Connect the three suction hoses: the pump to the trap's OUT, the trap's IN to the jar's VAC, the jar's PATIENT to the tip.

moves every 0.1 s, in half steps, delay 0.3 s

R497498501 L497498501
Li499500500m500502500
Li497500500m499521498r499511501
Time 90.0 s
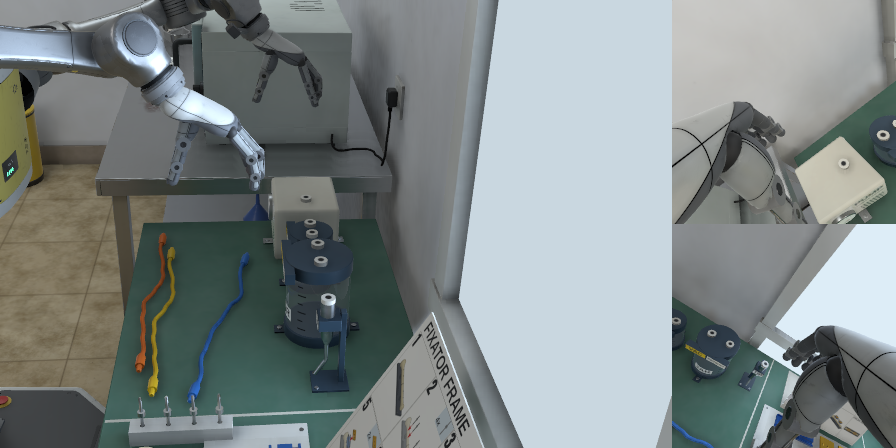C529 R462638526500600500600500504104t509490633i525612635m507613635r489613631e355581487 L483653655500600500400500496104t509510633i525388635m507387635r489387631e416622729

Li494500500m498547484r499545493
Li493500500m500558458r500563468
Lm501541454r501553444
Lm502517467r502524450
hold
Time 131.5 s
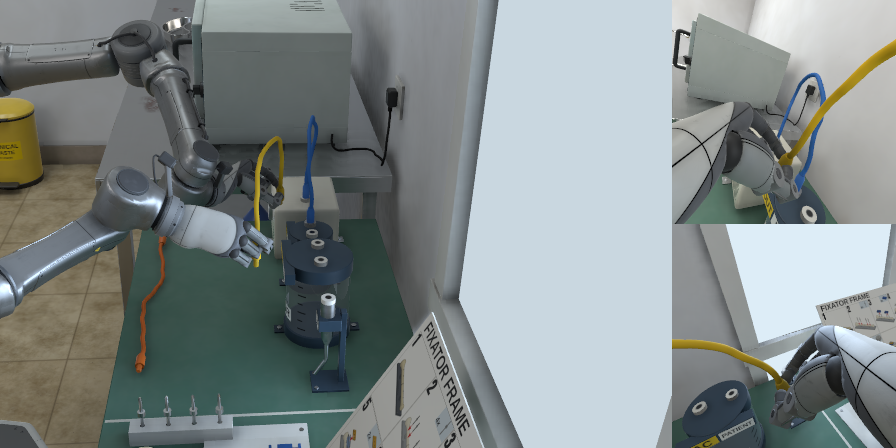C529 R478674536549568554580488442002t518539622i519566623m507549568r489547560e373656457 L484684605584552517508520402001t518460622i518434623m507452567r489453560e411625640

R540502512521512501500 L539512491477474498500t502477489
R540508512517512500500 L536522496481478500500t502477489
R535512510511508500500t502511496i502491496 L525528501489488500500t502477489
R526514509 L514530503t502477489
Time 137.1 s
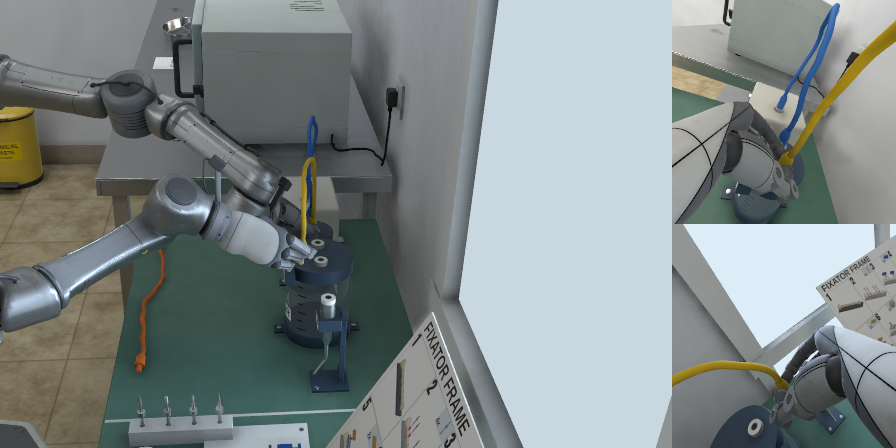C529 R495677541556555562572504431002t518539622i519566623m507549568r489547560e382665471 L500700602578556527536495407001t518460622i518434623m507451567r489453560e410643616

Rt504511496 Lt500501500
Rt504511496 Lt500501500i500500499
Rt504511496 Lt499505500i499497500
Rt504511496 Lt499507500i498495500m500501505r500502505
Rt504511496 L491496501i498495500m500501506r500503507
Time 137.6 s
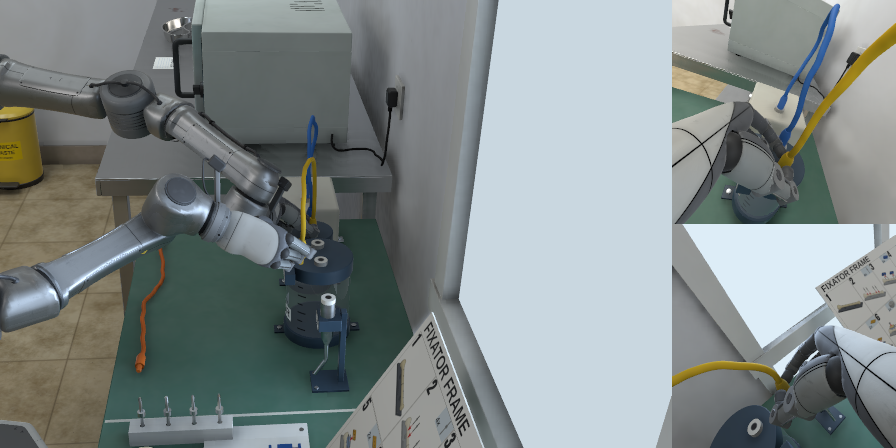C529 R495677541556555562572504431002t518539622i519566623m507549568r489547560e382665471 L500700601578557527536495407004t518462622i519432624m507451567r489453560e410643616

Rt504511495 L480492497t499504500i499498500m500500506r500503507
Rt504511495 L465488492500502500500t499503500m500500506r500501506
Rt504511496 L451484489500508500500i500501500m500501506
Rt504510496 L446480491499516502500r500500503
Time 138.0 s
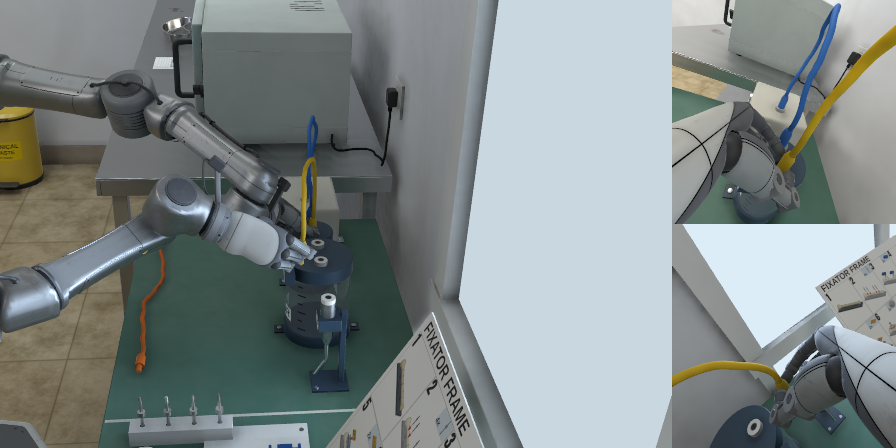C529 R495677541556555562572505431002t518539622i519566623m507549568r489547560e382665471 L498700600578557527536495407013t517468622i517426624m507452573r489456567e410642617

Rt504510496 L450478497499526504500t500501500m500501503
Rt504511496 L456478503498534506500
Rt504511496 L459476508500538506500
R500498513t504511496 L459478515500538506500
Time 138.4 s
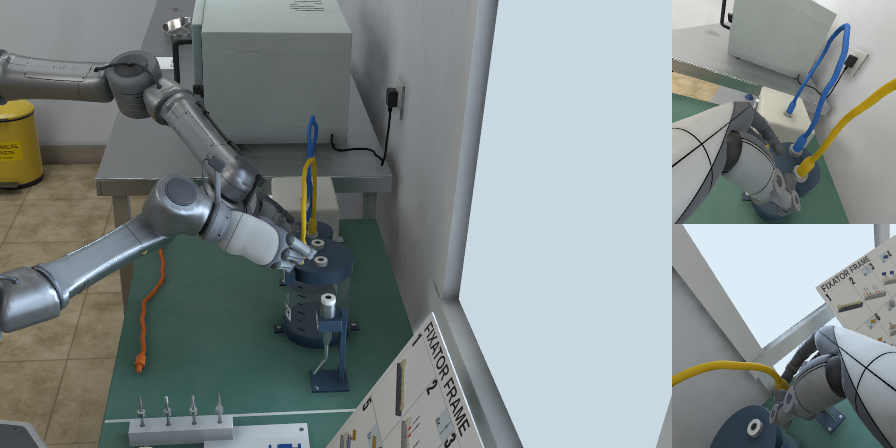C529 R495677541556555562572504431002t518540622i519566623m507549568r489547560e382665471 L488696598580557517524495403014t516470622i517427624m507453579r489456571e411633628

R504496531t504511496e516498525 L461478520500536506500
R509496552t504511496e524498540 L464478523500536506500
R511498570501500498500t504511496e529504555 L465476528501538504500
R513498581t504511496e531508567 L465478532502538505500
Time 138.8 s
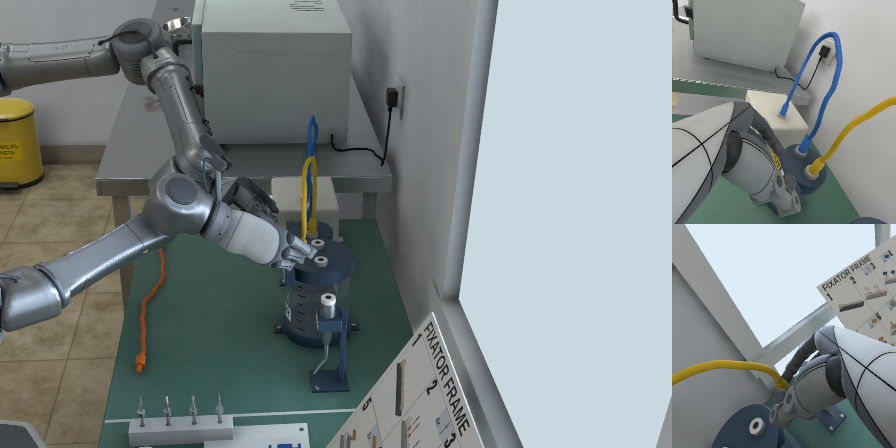C529 R496677544556555562572505431002t518540622i519566623m507549568r489547560e384665473 L479692599579561493495495400014t516471622i517427624m507453580r489456571e410623646

R513500588503500499500t504511496e531508573 L469480533502538505500
R513504583t504511496e526508571 L473480535502536505500
R510506572501500498500t504512495i501490496e522508568 L472482537502536505500
R508514554t504511496i501491497e515512554 L472484537502538505500
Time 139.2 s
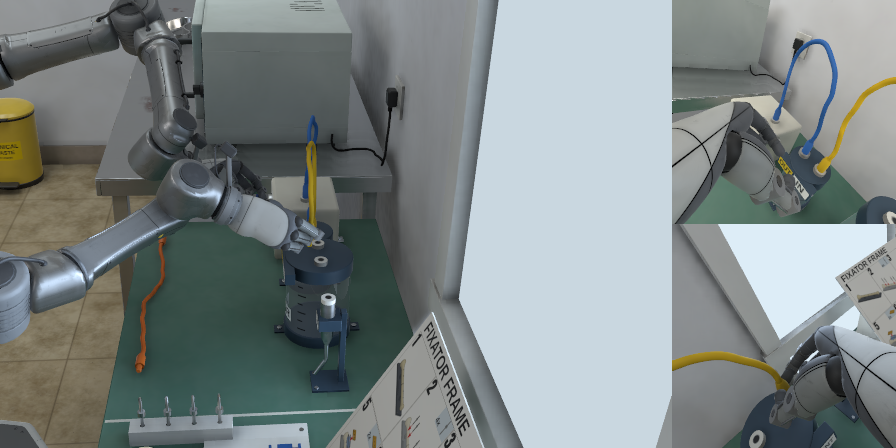C529 R499677561556554563572505431002t518540622i519566623m507549568r489547560e390666486 L472687605572564472467496406014t516471622i517427624m507453580r489456571e404614664

R504522536t504511496e507516539 L474482537502538505500
R501522522501500498500t504511495i501491496e503516527 L481484529503530503500
Rt504510496e502508513 L489492513
Rt504510496 L496498501499504502500
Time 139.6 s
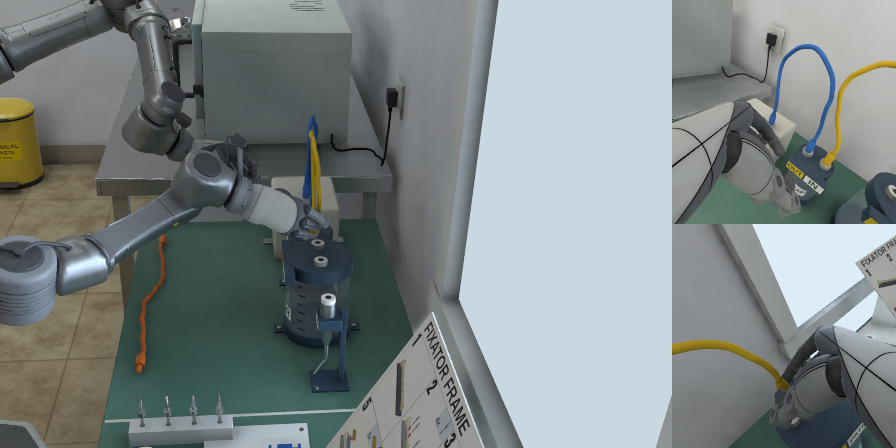C529 R502680574557553563572505431002t518540622i519566624m507549568r489547560e393668497 L466684612559567455442496419014t516471622i517427624m507453580r489456571e394609683

Rt504510496
Rt504510496
Rt504510496
Rt504510496
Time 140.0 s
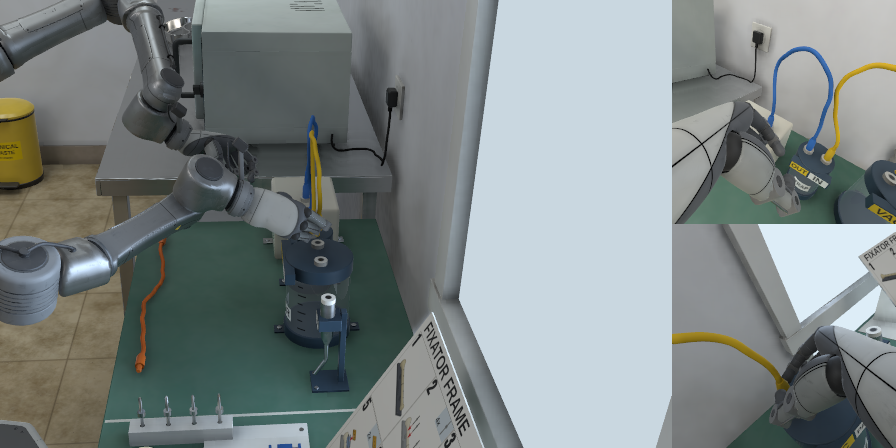C529 R502682575557553563572504431002t518540622i518566623m507549568r489547560e393669498 L464683614555567451436496423014t516471622i517427624m507453580r489456571e391608687

Rt504510496
R496496499t504510496 L499498497
Rt504510496
Rt504510496
Rt504510496
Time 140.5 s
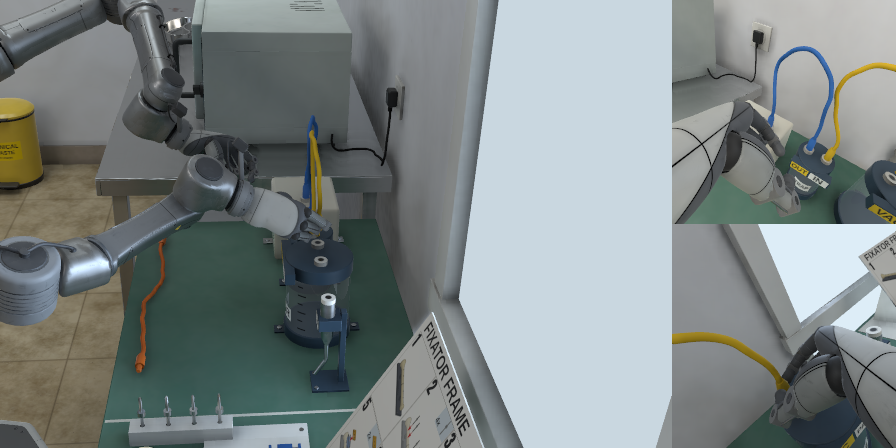C529 R502682575557553563572504431002t518540622i518566623m507549568r489547560e393669498 L464683614555567451437496423014t516471622i517427624m507453580r489456571e391608687

Rt504510496
R498504499t504510496
R499508497497500501500t504510496
R499510497496500501500t504510496
R498508499t504510496
R496508499t504510496
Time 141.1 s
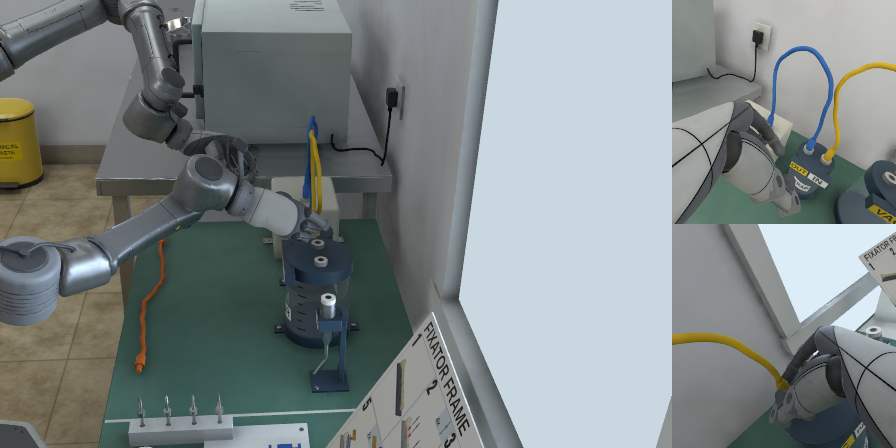C529 R502683575557553563572504431002t518540622i518566623m507549568r489547560e393669498 L464683614555567451437496423014t516471622i517427624m507453580r489456571e391608687

R496508499t504510496
R499506497t504510496
R499506497t504510496
R496506499t504510496
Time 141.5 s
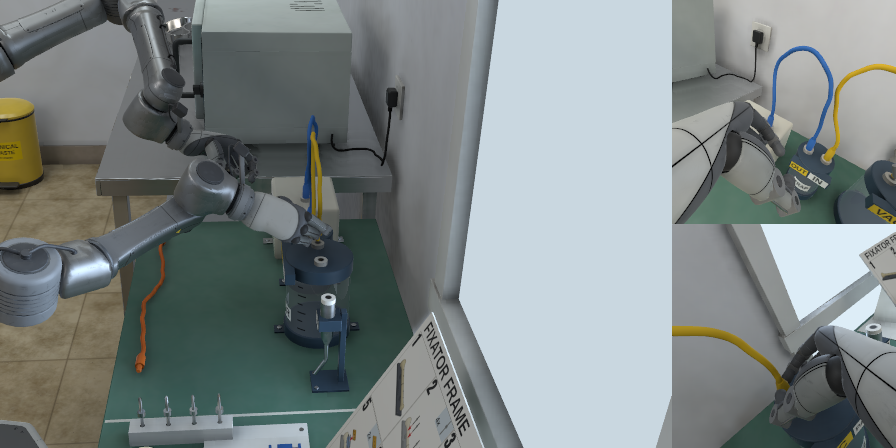C529 R502685575557554562572503431002t518540622i518566623m507549568r489547560e393671499 L465683614555567451437495423014t516471622i517427624m507453580r489456571e391608687

R496506499t504510496
R499504497499500502500t504513495i502488495
Rt504515494i503486494
R498504499t504517492i503483492
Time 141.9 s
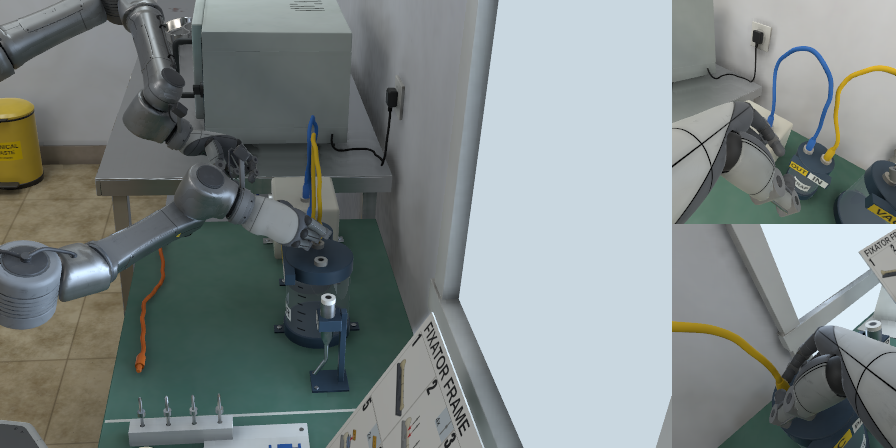C529 R502686575557554562572503431002t518540622i518566623m507549568r489547560e393672499 L464683614555567451437496423014t516471622i517427624m507453580r489456571e391608687

Rt504520491i503481491
Rt505522489i504479489
Rt505523489
R499504497t505526487i505476487r500499500
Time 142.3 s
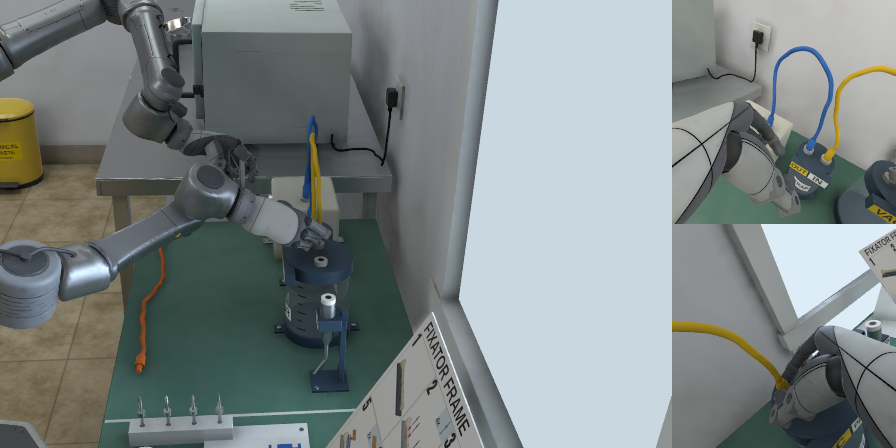C529 R502687575557555562572503431001t518540622i519566623m507549568r489547560e393671499 L464683614555567451437496423014t516471622i517427624m507453580r489456571e391608687

R499512497t506531483i507471482
R499520497t506532482i507471481
R501526498t506532482i507470481
R501526498t506532482e499508508
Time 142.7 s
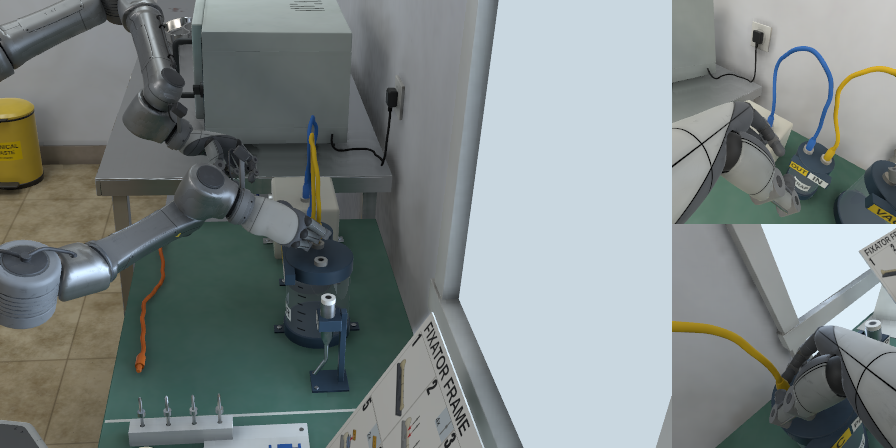C529 R502687575557555562572503431001t518540622i518566623m507549568r489547560e393672499 L464683614555567451437496423014t516471622i517427624m507453580r489456571e391608687

R501530496e500508506
R501532496t504532483i507469480
R503532497t504532483
R503530497t504532483
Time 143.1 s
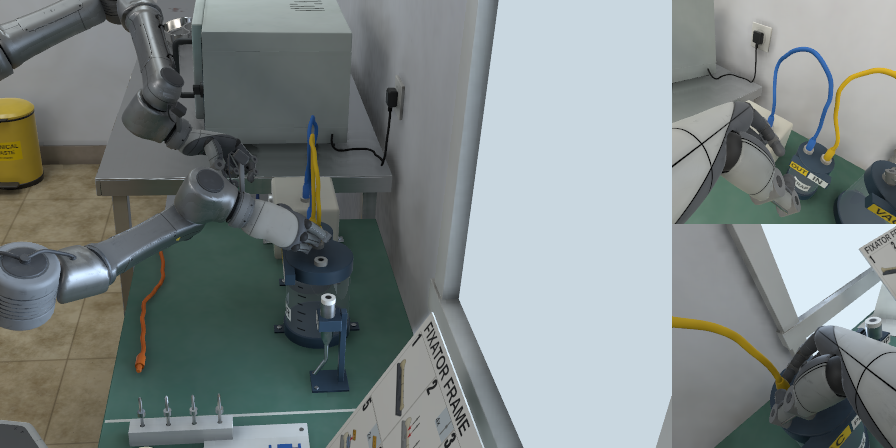C529 R502688575557554562572503431001t518540621i519566623m507549568r489546560e393672500 L464683614555567451437496423014t516471622i517427624m507453580r489456571e392608687

R499512497t504532482
R496502499499502502500t504532482 L501498498
R496496499t504532482
R494492498t504532482
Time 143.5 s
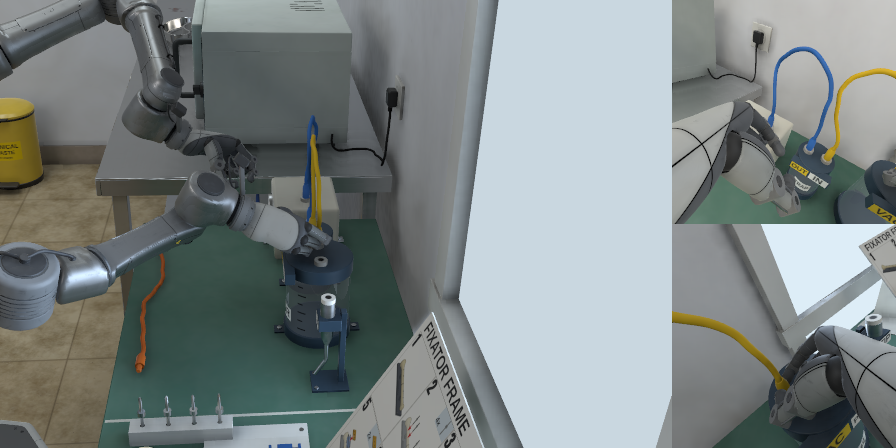C529 R502690575557554562572503431001t518540621i519565622m507549568r489546560e393673500 L464683614555567451437496423014t516471622i517427624m507453580r489456571e392608687

R494492498t504532482
Rt504529485i506472483m500500499
Rt504532482i507470480
Rt504532482
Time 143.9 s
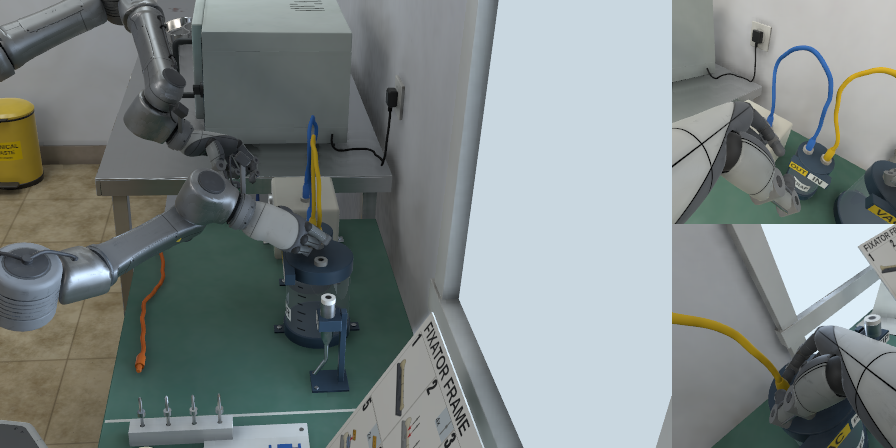C529 R502689575557555561572503431001t518540622i519566623m507549568r489546560e393673500 L465683614555568451437495423014t516471622i517427624m507453580r489456571e391608687

Rt503527486i505474484
R496496499t501511496i502489495
R496498499t500499500i500500501
Ri500501500
R498500499t500499500i500501500
Rt500499499
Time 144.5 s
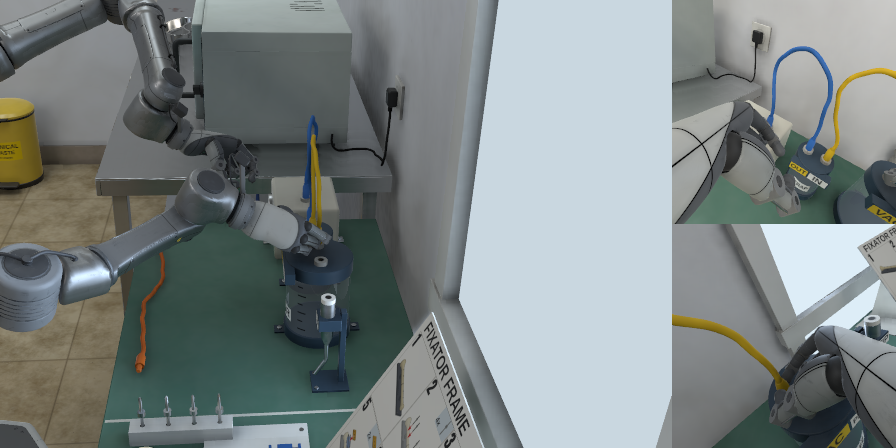C529 R502689575557555561572503431001t518540622i519566623m507549567r489546560e393673499 L465683614555567451437496423014t516471622i517427624m507453580r489456571e391608687

Rt499497500i499502500
Rt499493500i499505500m500499503r500499503
R497498497t499493500i499506499m500498507r500499506 L496498499
R489494490i499503500m500498509r500499506 L483498507506506506500
R478492479i500501500m500499508r500499506 L469496516514512514500
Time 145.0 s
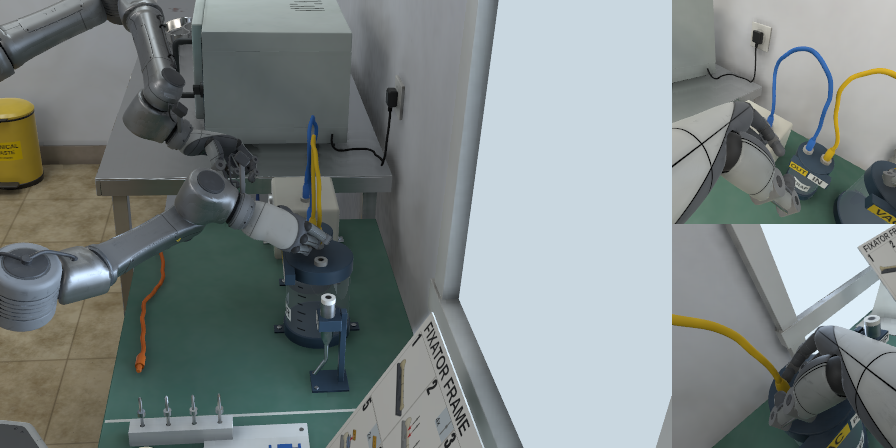C529 R502689575557555561572503431006t517536622i518569624m507549567r489546560e393673500 L465683614555567451437496423014t516471622i517427624m507453580r489456571e391608687

R465486466497498503500t500498500m500500506r500499505e490488456 L463494521517514517500
R455482458494494506500i500499500r500499504 L463496519519514518500
R452480457487488512500 L463500519519514518500
R450486461479484518500m500500501 L463504519519514518500
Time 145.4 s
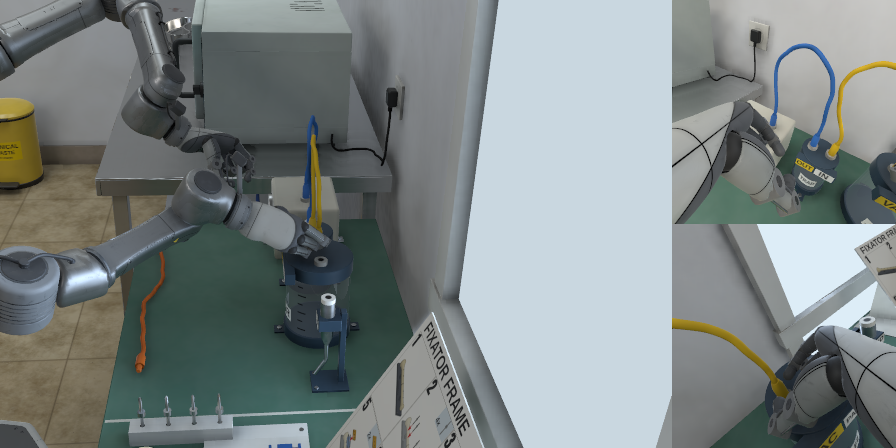C529 R500689573557555561572503430013t516530622i518573623m507547576r489545567e392673497 L461683616549573452433496425014t516471622i517427624m507453580r489456571e389606690

R450488467474482520500 L463506519519516518500
R447490470474482520500e492438457 L465506519519516518500
R444492471474480520500 L465506519520514516500
R444496471472480520500 L463510519522514516500
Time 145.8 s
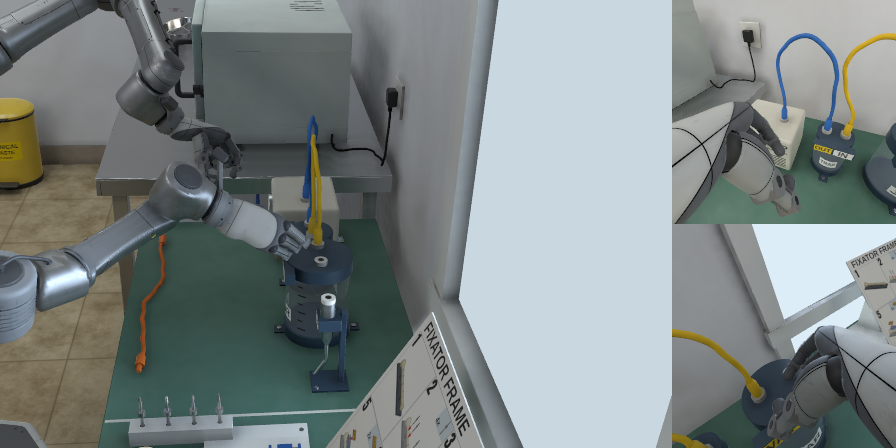C529 R488686563546567558577502437014t516529622i518572623m507547580r489544571e389663481 L452685621532586460425497433014t516471622i517427624m507453580r489456571e383601694

R444500473472482520500 L464512517522514514500
R443502475470482517500 L466514518521514514500
R445504476470482517500 L466516518521514514500
R444508478470482517500 L466516518523514513500
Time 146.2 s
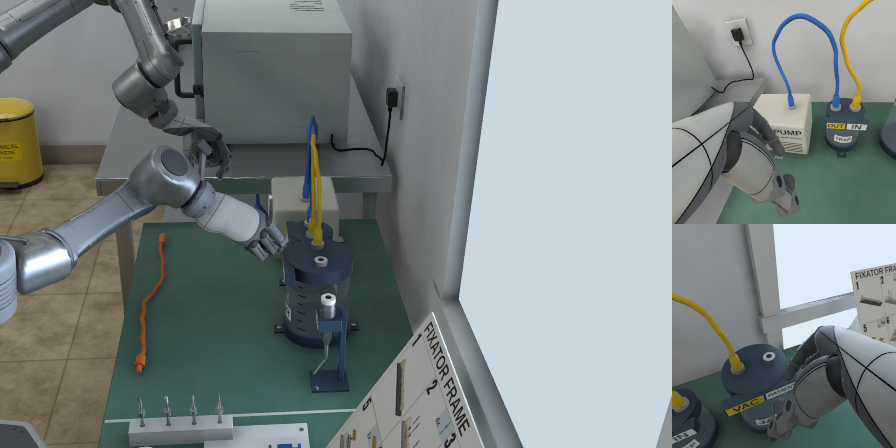C529 R476686557528583548585502448014t516529622i518572623m507547580r489544571e386652474 L444687626517594471419497442014t516471622i517427624m507453580r489456571e381599695

R444510480469480514500e497460490 L467518516523514513500
R442512477470482513500 L467520514523514513500
R442512479468482512500 L467524514524514511500
R443516482468482512500 L467526514524514511500
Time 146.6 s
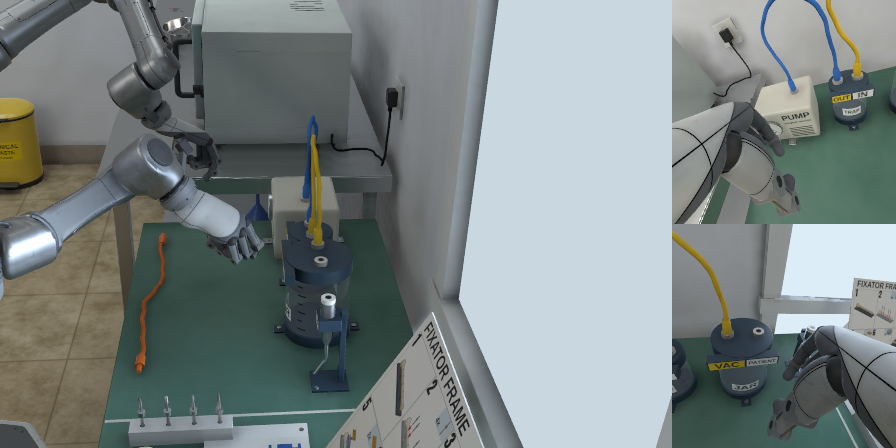C529 R463688551512594531591502459014t516529622i518572623m507547580r489544571e385644470 L436691631506599486413498451014t516471622i517427624m507453580r489456571e381598694

R444520484468482512500 L470526513524514511500e521496471
R445524482469482510500 L470528513524514509500
R447526483468482507500 L471528511525514507500
R446528485468482507500 L471532509524514509500
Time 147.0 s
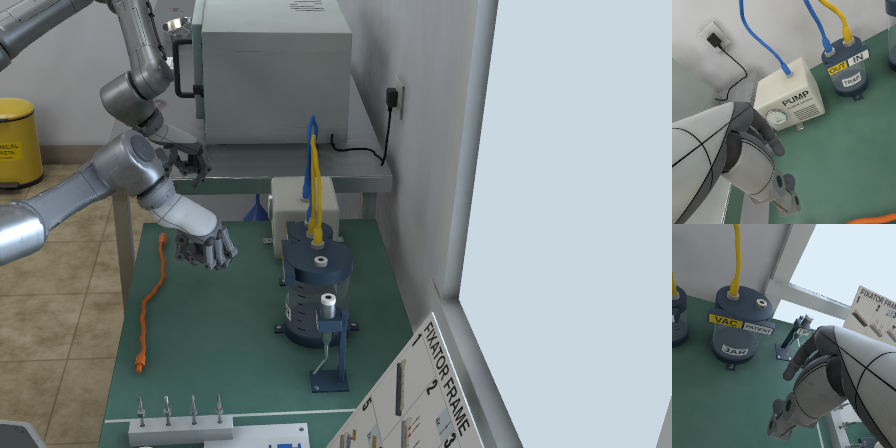C529 R451692546502600509596501471014t516529622i518572623m507547580r489544571e384639468 L429697635496600504408498460014t516471622i517427624m507453580r489456571e384597690

R448532485468482506500 L473534509525514507500
R450538486468484506500e509498512 L475536510525514507500
R453542487467484503500 L476536508525514507500
R457544491467484503500 L478538509526514505500
